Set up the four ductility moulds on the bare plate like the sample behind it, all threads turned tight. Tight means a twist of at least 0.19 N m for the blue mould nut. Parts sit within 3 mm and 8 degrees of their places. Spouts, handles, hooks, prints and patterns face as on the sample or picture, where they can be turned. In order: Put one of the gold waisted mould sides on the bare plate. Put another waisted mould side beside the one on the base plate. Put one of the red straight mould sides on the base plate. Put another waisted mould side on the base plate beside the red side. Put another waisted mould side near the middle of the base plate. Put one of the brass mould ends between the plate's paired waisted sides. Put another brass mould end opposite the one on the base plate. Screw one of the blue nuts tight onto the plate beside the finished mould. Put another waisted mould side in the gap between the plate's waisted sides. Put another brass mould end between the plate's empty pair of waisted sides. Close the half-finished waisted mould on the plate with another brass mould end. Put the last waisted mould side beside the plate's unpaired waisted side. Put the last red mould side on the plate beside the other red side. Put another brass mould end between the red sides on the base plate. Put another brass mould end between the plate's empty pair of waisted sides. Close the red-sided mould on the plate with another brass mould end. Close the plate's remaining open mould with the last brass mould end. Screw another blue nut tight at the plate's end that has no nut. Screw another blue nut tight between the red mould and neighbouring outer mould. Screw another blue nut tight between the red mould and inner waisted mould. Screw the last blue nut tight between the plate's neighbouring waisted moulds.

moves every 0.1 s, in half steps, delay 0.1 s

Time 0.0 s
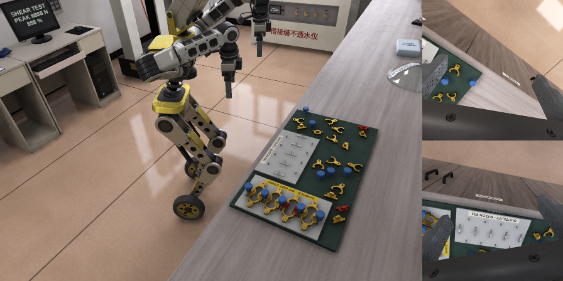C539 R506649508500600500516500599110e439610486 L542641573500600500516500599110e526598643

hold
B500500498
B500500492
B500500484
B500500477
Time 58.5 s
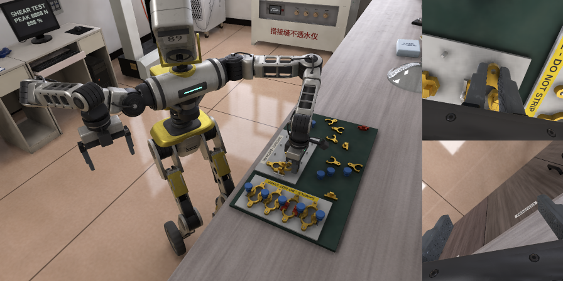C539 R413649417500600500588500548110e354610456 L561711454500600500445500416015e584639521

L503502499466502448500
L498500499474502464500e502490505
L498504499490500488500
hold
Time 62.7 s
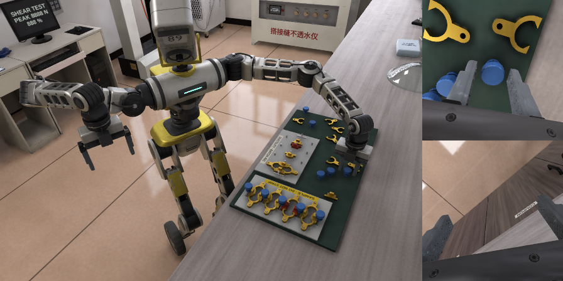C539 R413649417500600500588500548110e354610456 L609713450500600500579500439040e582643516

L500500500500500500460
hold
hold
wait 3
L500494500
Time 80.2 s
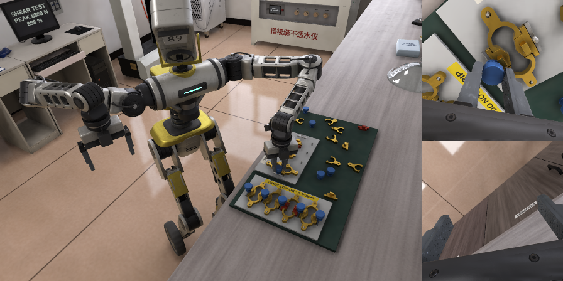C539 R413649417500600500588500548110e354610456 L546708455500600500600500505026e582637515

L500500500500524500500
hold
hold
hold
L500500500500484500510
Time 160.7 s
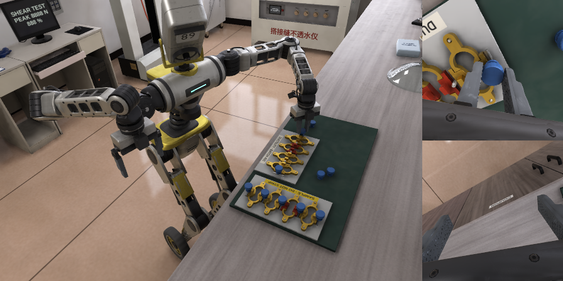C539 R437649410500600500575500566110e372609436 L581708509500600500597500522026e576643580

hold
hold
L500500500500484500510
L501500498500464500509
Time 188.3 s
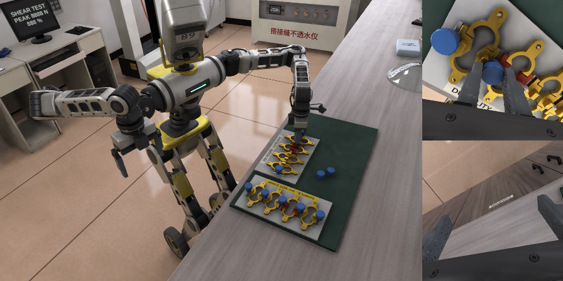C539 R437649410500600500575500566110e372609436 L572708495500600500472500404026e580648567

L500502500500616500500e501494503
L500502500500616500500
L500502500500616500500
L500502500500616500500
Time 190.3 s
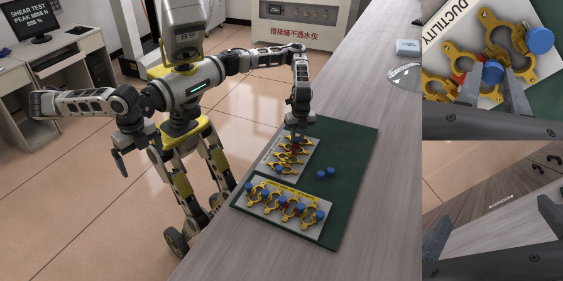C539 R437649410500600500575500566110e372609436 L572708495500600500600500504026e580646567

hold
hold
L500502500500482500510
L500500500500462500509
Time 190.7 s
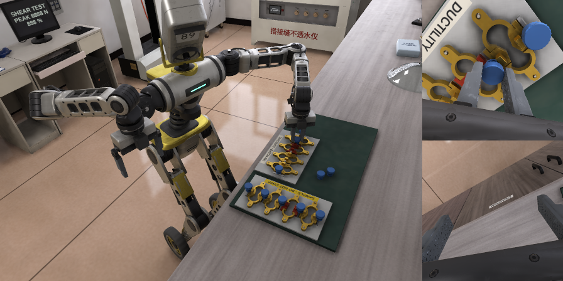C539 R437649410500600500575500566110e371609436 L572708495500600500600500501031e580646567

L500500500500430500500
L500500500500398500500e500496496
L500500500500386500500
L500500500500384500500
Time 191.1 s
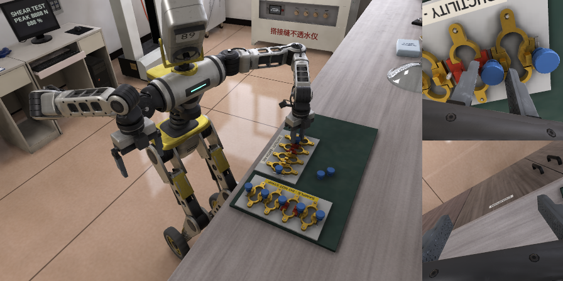C539 R437649410500600500575500566110e371609436 L572708495500600500581500558035e580646567

L500500500500384500500
L500500500500384500500
L500500500500382500500e500498496
L500500500500382500500
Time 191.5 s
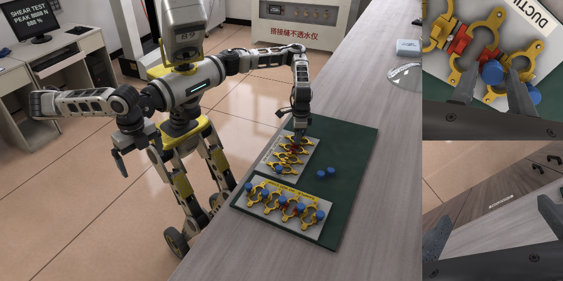C539 R437649410500600500575500566110e371609436 L572708495500600500506500600035e580646567

L500498500500384500500
L500500500500384500500
L500500500500384500500
L500500500500384500500e500500500
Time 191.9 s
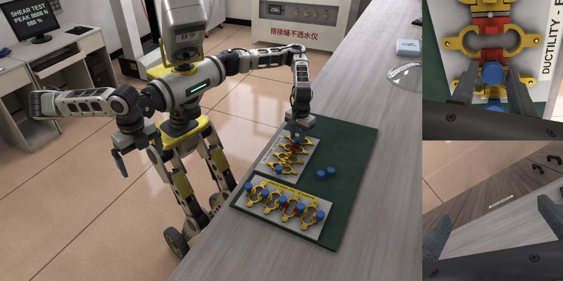C539 R437649410500600500575500566110e371609436 L572708495500600500426500567035e580647567

L500500500501382498500
L500500500500382500500
L500500500500384500500
L500500500500384500500e500498500
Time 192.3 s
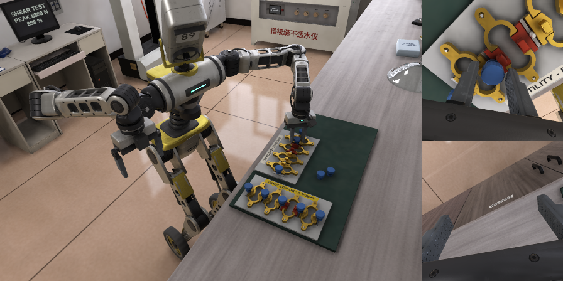C539 R437649410500600500575500566110e372609436 L572708495500600500401500484035e580647567

L500500500500384500500
L500500500500384500500
L500502500500382500500
L500500500501382498500e501498498
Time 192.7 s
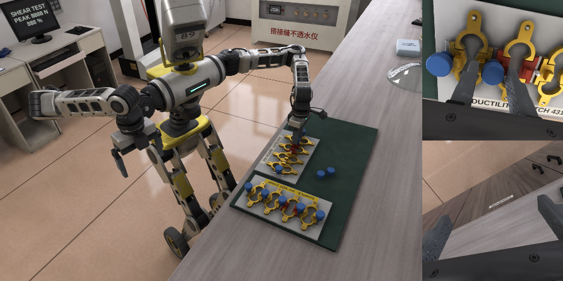C539 R437649410500600500575500566110e371609436 L572708495500600500450500413035e580647567

L500500500501384498500
L500498500500392500500
L500500500500432500500
hold
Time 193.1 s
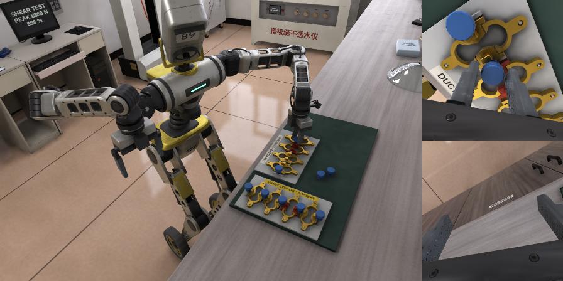C539 R437649410500600500575500566110e371609436 L572708495500600500529500404035e580648567

hold
hold
L500500500499500502465
hold
L500500500500500500500
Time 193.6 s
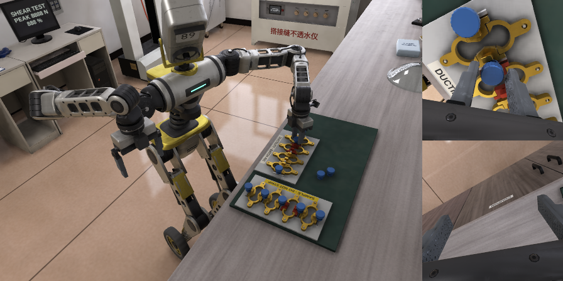C539 R437649410500600500575500566110e371609436 L572708495500600500533500406034e580648567

L500500500
L500500500500528500500
L500500500500574500500
L500500500500606500500
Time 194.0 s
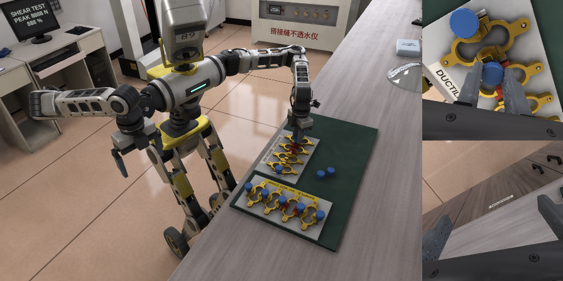C539 R437649410500600500575500566110e371609436 L572708495500600500525500403026e580648567

L500500500500616500500e501492498
L500500500500616500500
L500500500500616500500
L500500500500616500500
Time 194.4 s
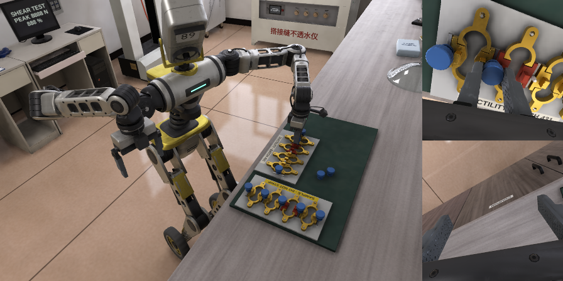C539 R437649410500600500575500566110e371609436 L572708495500600500444500417026e580647567

L500500500500616500500
L500500500500618500500
L500500500500618500500e501492498
L502500501500616500500
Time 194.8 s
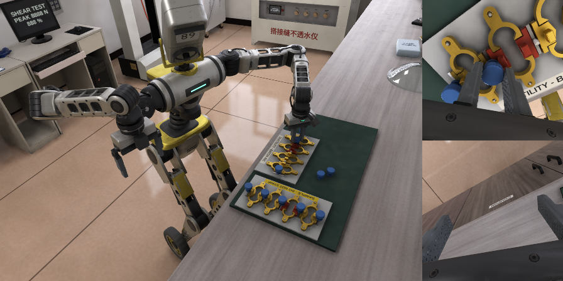C539 R437649410500600500575500566110e371609436 L572708495500600500400500491026e580647567

L502500501500616500500
L502500501500616500500
L502500501500616500500
L502500501500616500500
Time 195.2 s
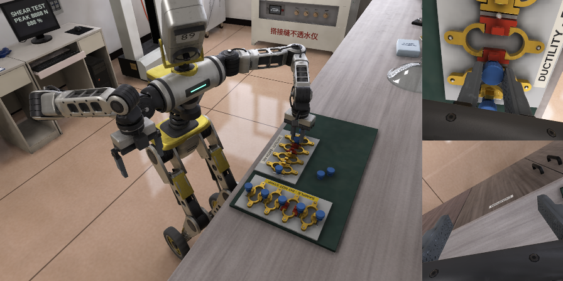C539 R437649410500600500575500566110e372609436 L572708495500600500431500572026e580647567

L502500501500616500500e500492496
L502500501500618500500
L502500501500618500500
L502500501500616500500
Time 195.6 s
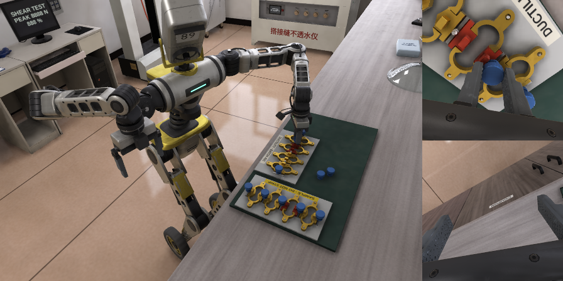C539 R437649410500600500575500566110e372609436 L572708495500600500513500599026e580646567

L502500501500616500500
L501500498500616500500
L501500498500616500500e501496498
L501500498500590500500
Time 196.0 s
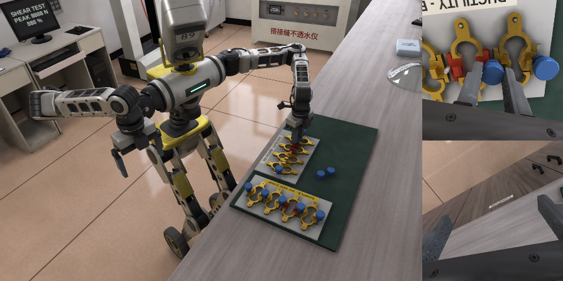C539 R437649410500600500575500566110e371609436 L572708495500600500585500552026e580646567

L500500500500544500500
hold
hold
L500500500500484500510
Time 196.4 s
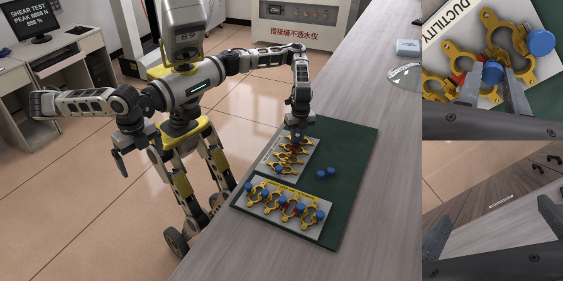C539 R437649410500600500575500566110e372609436 L572708495500600500599500513026e580645567

L500500500500462500509
L500500500500430500500
L500500500500400500500
L500500500500386500500e500496496
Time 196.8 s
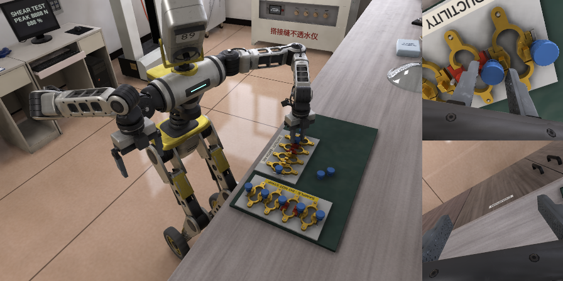C539 R437649410500600500575500566110e372609436 L572708495500600500591500542035e580646567

L500500500500384500500
L500500500500384500500
L500502500500382500500
L500500500500382500500
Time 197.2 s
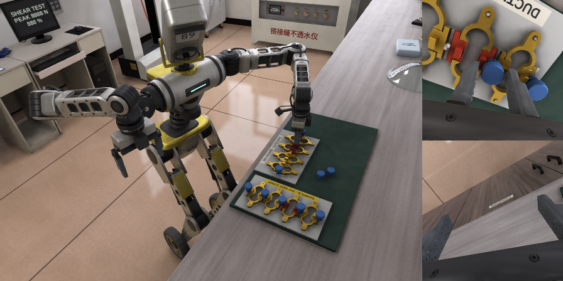C539 R437649410500600500576500566110e371609436 L572708495500600500526500597035e580646567

L500500500500384500500
L500500500500384500500e501494498
L500500500500384500500
L500498500500384500500
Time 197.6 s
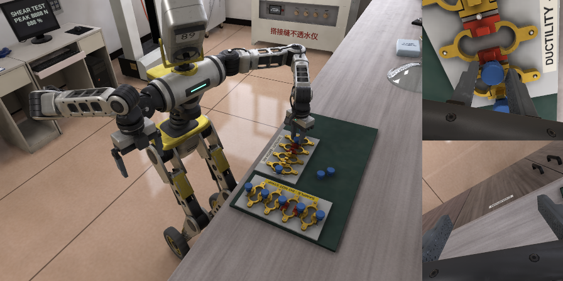C539 R437649410500600500575500566110e372609436 L572708495500600500440500580035e580646567

L500500500500382500500
L500500500500382500500
L500500500500384500500
L500500500500384500500
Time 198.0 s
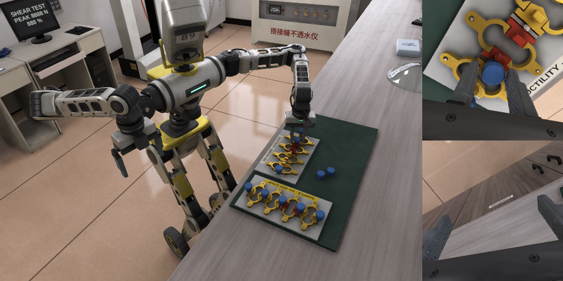C539 R437649410500600500575500566110e372609436 L572708495500600500400500503035e580647567

L500500500501384498500e500498496
L500502500501384498500
L500502500500384500500
L500500500500382500500
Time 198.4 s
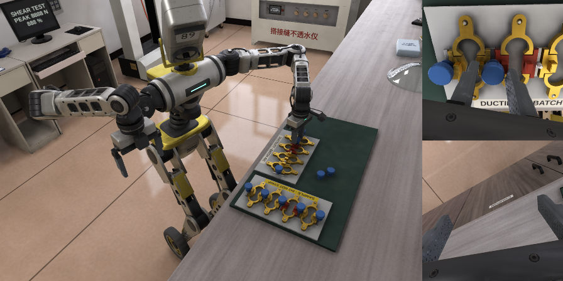C539 R437649410500600500576500566110e371609436 L572708495500600500434500425035e580647567

L500498500500390500500
L500500500500434500500
L500500500500478500500
hold
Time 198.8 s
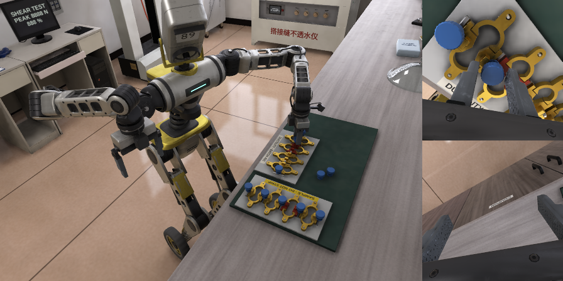C539 R437649410500600500575500566110e371609436 L572708495500600500501500400035e580648567

hold
L500500500500500500465
hold
hold
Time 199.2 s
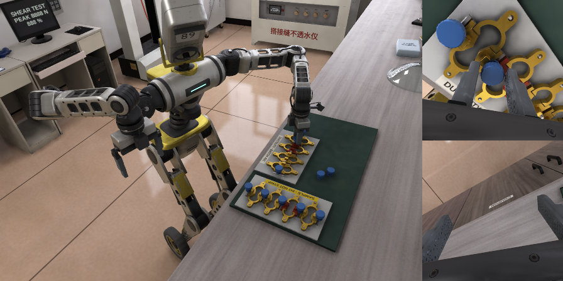C539 R437649410500600500575500566110e371609436 L572708495500600500503500400027e580648567

hold
L500500500500508500500
L500500500500550500500e501494498
L500500500500594500500
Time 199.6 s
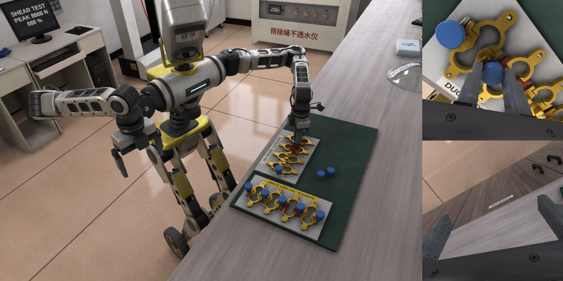C539 R437649410500600500576500566110e371609436 L572708495500600500496500400026e580648567

L500500500500612500500
L500500500500616500500
L500500500500618500500e501492503
L500500500500618500500
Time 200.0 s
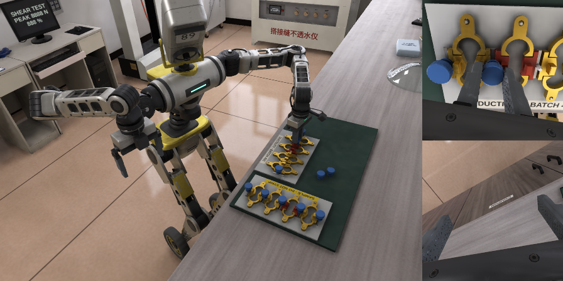C539 R437649410500600500575500566110e372609436 L572708495500600500422500437026e580648567

L500500500500616500500
L500500500500616500500
L502500501500616500500
L502500501502616501500
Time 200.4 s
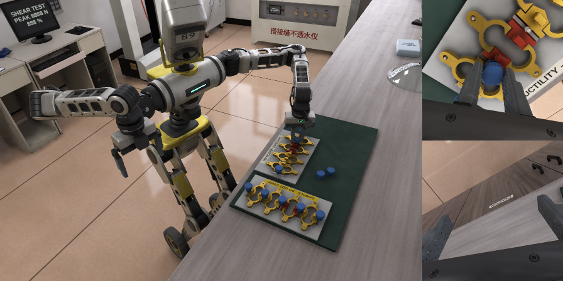C539 R437649410500600500575500566110e372609436 L572708495500600500402500522026e580647567

L502500501502616501500e501494498
L502500501500618500500
L502500501500618500500
L502500501502616501500
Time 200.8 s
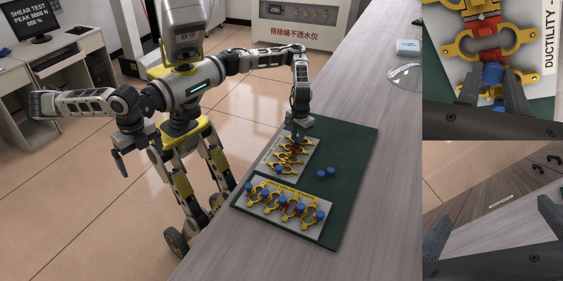C539 R437649410500600500575500566110e371609436 L572708495500600500456500590026e580646567

L502500501502616501500
L502500501500616500500e501490498
L502500501500616500500
L502500501500616500500
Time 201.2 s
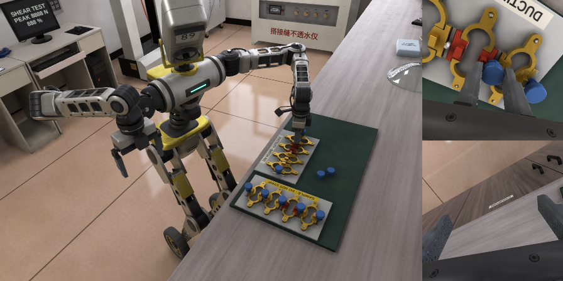C539 R437649410500600500575500566110e372609436 L572708495500600500542500591026e580646567

L503500499500618500500
L501500498500610500500
L501500498500566500500
L501500498500522500500
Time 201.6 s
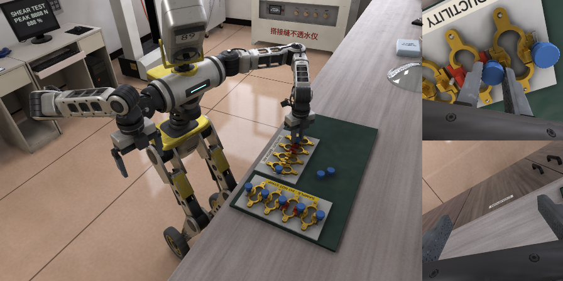C539 R437649410500600500575500566110e372609436 L572708495500600500595500531026e580646567

hold
hold
L501500498500484500510
L501500498500462500509
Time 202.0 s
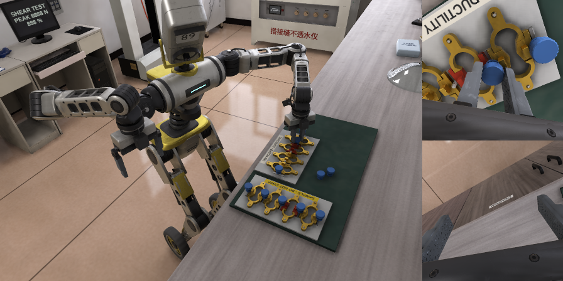C539 R437649410500600500575500566110e372609436 L572708495500600500596500528026e580646567

L500500500500428500500
L499500502500398500500e500494500
L500500500500386500500
L500500500500384500500
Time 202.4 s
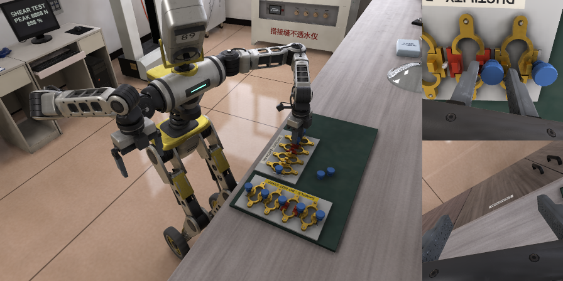C539 R437649410500600500575500566110e372609436 L572708495500600500562500578035e580645567

L500502500500384500500
L500500500501384498500
L500500500501384498500
L500500500500384500500
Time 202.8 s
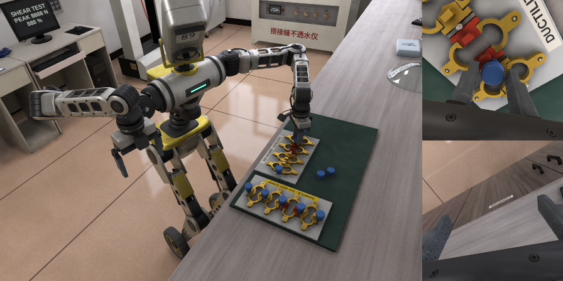C539 R437649410500600500575500566110e372609436 L572708495500600501478500598035e580646566

L500500500498382499500e500494500
L500500500498382499500
L500500500500384500500
L500500500500384500500
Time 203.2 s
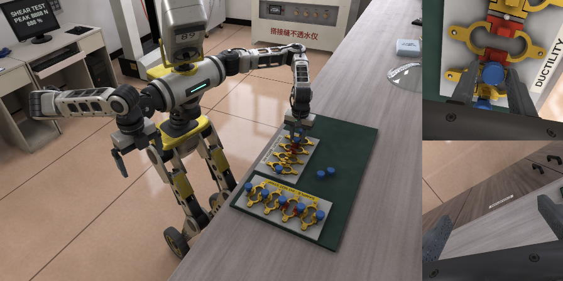C539 R437649410500600500575500566110e372609436 L572708495500600500410500544035e580646567

L500500500500384500500
L500500500500384500500
L500500500500382500500
L500500500500382500500e500498500
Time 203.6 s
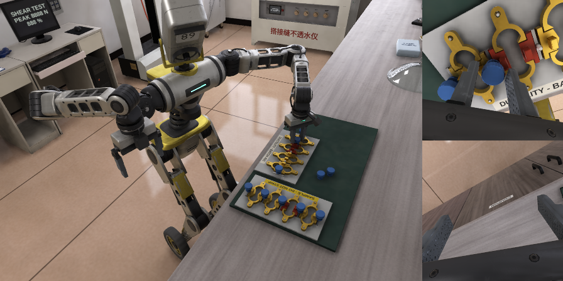C539 R437649410500600500575500566110e372609436 L572708495500600500409500458035e580647567

L500500500500384500500
L500500500500384500500
L500500500500384500500
L500500500501392498500
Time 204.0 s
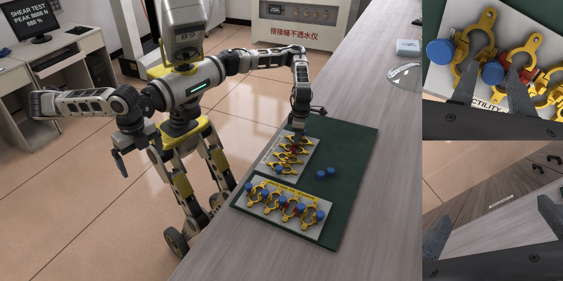C539 R437649410500600500575500566110e371609436 L572708495500600500476500403035e580648567

L500500500501432498500
L500500500500476500500
hold
hold
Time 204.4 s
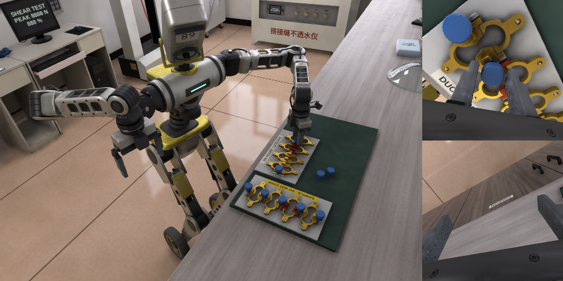C539 R437649410500600500575500566110e371609436 L572708495500600500518500402035e580648567

L500500500500502500465
hold
hold
hold
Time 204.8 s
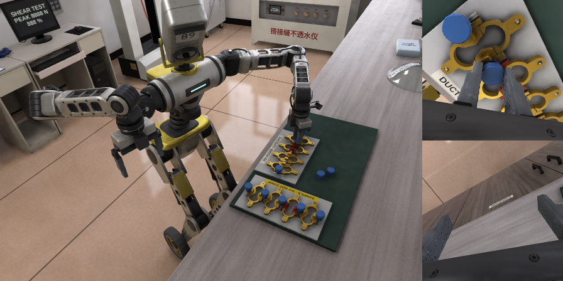C539 R437649410500600500575500566110e371609436 L572708495500600500517500401026e580648567

L500500500500524500500e501492498
L500500500500568500500
L500500500500598500500
L500500500500608500500
